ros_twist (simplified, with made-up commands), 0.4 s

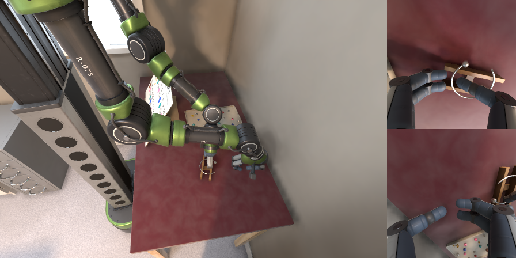R 508 -309 59, -5 14 -99, -91 41 11, 16, tips 0 -17 129, 12 16 130, -12 16 130. L 391 -210 18, 0 1 -100, -28 -96 -1, 16, tips 0 17 129, 12 -15 130, -12 -16 130. Base. Camera 198 -587 732, 19 61 -77, 96 -27 2

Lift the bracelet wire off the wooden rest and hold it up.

right_twist: {linear: {x: 0.000, y: 0.000, z: 0.000}, angular: {x: 0.00, y: 0.00, z: 0.00}}
right_gripper: {position: 0.016}
right_thumb: {thumb_x: 0.000, thumb_y: 0.000, thumb_z: 0.000}
right_index: {index_x: 0.000, index_y: 0.000, index_z: 0.000}
right_middle: {middle_x: 0.000, middle_y: 0.000, middle_z: 0.000}
left_twist: {linear: {x: 0.000, y: 0.000, z: 0.000}, angular: {x: 0.00, y: 0.00, z: 0.00}}
left_gripper: {position: 0.007}
left_thumb: {thumb_x: 0.000, thumb_y: -0.008, thumb_z: 0.000}
left_index: {index_x: 0.000, index_y: 0.011, index_z: 0.001}
left_middle: {middle_x: 0.000, middle_y: 0.012, middle_z: 0.002}
cmd_vel: {linear: {x: 0.000, y: 0.000}, angular: {z: 0.000}}
